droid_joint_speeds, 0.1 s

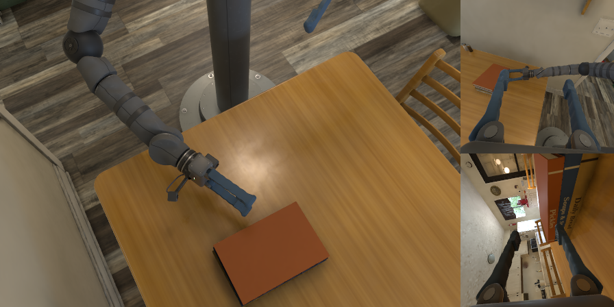R joints 39 37 -60 76 8 12 128, 718 -128 859, 76 64 -10, -8 -6 -99, 81. L joints 51 43 -30 140 -127 78 -6, 429 26 1182, 39 -83 -40, -90 -43 0, 124. Camera 994 -210 1806, -40 7 -91, 24 97 -3

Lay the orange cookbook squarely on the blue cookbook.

[0.85, 0.74, -0.88, 0.98, 0.68, -0.89, 0.64, 0.23, -0.01, 0.00, 0.00, 0.00, 0.01, 0.00, -0.01, 0.00]
